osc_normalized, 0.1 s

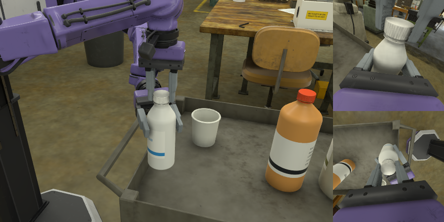R 580 -149 1058, 1 0 -100, -99 -13 -1, 38. L 587 -160 974, 52 -82 -26, -85 -53 0, 72. Camera 753 -760 1377, -22 84 -50, 96 27 2

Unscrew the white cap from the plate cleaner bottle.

[0.000, 0.002, 0.001, 0.000, -0.001, 0.306, 0.39, 0.000, 0.000, 0.000, 0.000, 0.000, 0.000, -0.31]
